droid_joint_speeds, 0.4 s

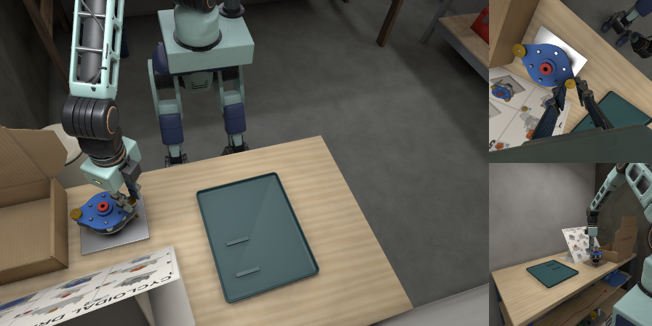R joints 38 39 14 89 -11 53 -72, 518 -256 115, 0 0 -100, -79 61 0, 24. Torso joints 364. Base. Camera 905 -142 806, -51 21 -83, 27 96 8

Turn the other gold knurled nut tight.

[-0.32, -0.01, -0.47, -0.04, 0.37, 0.02, 1.72, 1.00, 0.000, 0.000, 0.000, 0.000]
